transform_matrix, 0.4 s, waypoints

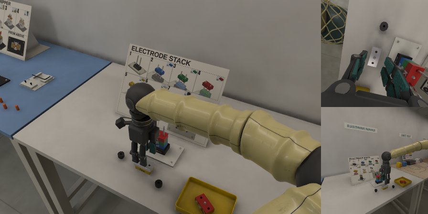R 639 -8 80, 0 0 -100, 100 7 0, 48. Base. Camera 200 -351 744, 65 41 -64, 54 -84 1
matrix: -0.075 0.997 -0.001 0.639 0.997 0.075 0.001 -0.008 0.001 -0.001 -1.000 0.080; gripper: 0.048
base: 0.000 0.000 0.000

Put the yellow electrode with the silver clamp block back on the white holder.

matrix: -0.083 0.997 -0.002 0.639 0.997 0.083 0.001 -0.007 0.001 -0.002 -1.000 0.020
